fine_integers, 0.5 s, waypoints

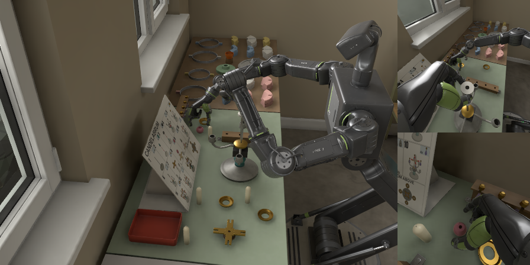R 652 -208 50, -8 49 -87, 99 17 0, 44, tips 15 6 124, 15 87 126, 7 43 74, -10 40 66, -21 39 59. L 447 63 352, -42 -35 -84, -63 77 -1, 7, tips 16 -31 124, 18 -61 126, 6 -45 62, -10 -43 56, -22 -42 51. Base. Camera 418 1376 1106, 12 -81 -57, -99 -14 -2
65215,-20829,4984,-17403,-20695,-4682,4435,1477,589,12440,1494,8741,12556,651,4306,7365,-977,4047,6586,-2106,3868,5930,44727,6268,35242,8682,-24387,2668,722,1634,-3099,12424,1810,-6098,12564,640,-4546,6240,-1012,-4264,5598,-2205,-4219,5101,0,0,0

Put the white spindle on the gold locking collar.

65204,-20837,4998,-17409,-20699,-4676,4424,1475,600,12442,1500,8722,12558,653,4313,7349,-980,4047,6602,-2074,3872,5931,44868,5951,29926,8685,-24384,2644,0,2031,-5293,11626,1951,-4017,11696,637,-4550,6235,-1021,-4281,5562,-2168,-4224,5116,4,-2,0
